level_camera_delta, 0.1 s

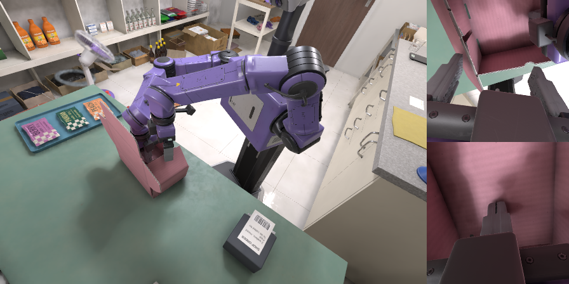R -174 685 486, 9 99 -10, -71 0 -70, 0. L -92 537 440, 0 100 0, -35 0 94, 94. Base. Camera 1502, 10 74 66, 99 -14 0

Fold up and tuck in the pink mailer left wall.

R499510501500500499505 L502507509501528500500 B500500500
